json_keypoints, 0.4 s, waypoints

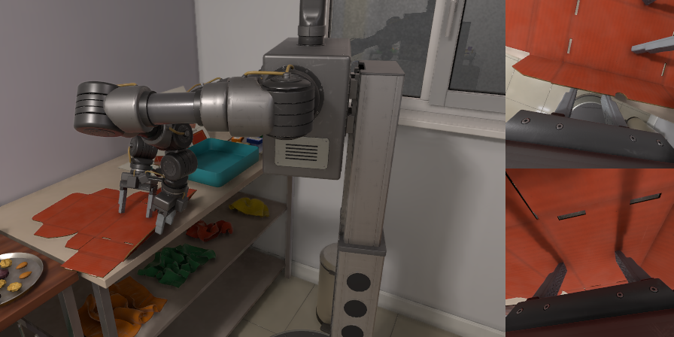R 582 -11 18, 4 43 -90, -100 10 0, 90. L 433 89 48, 32 -4 -95, -13 -99 -1, 44. Base. Camera -33 982 649, 20 -89 -40, -98 -22 -1
{"right": {"points": [576.7, -62.7, 125.8, 636.7, -16.2, 17.7, 526.8, -5.6, 17.7]}, "left": {"points": [394.8, 93.4, 162.0, 429.1, 57.1, 48.2, 437.4, 121.0, 48.6]}, "base": [0.0, 0.0, 0.000]}

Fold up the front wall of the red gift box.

{"right": {"points": [576.6, -60.9, 111.1, 636.4, -15.3, 2.5, 526.4, -4.5, 2.7]}, "left": {"points": [445.4, 88.3, 176.2, 478.9, 51.4, 62.4, 487.1, 115.4, 62.3]}}
